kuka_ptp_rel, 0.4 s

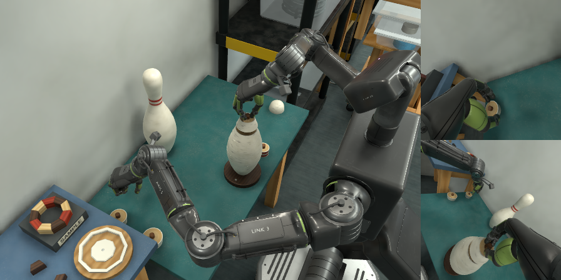R joints 96 31 -63 123 -102 97 -117, 389 -39 297, -1 0 -100, 90 43 -1, 7, tips 15 36 124, 24 57 125, 7 59 125, -10 43 56, -22 42 51. L joints 80 39 -77 76 50 -74 58, 650 274 121, 0 0 -100, -94 -34 0, 34, tips 15 -22 124, 24 -71 125, 6 -71 125, -10 -40 66, -21 -39 59. Torso joints 279. Base. Camera 78 777 1128, 32 -59 -74, -88 -47 -1

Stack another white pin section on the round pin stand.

R: PTP_REL {A1 -0.73, A2 0.17, A3 -0.52, A4 0.56, A5 -0.86, A6 -0.45, A7 0.23}
R: GRIP(0.0)
L: GRIP(34.4)
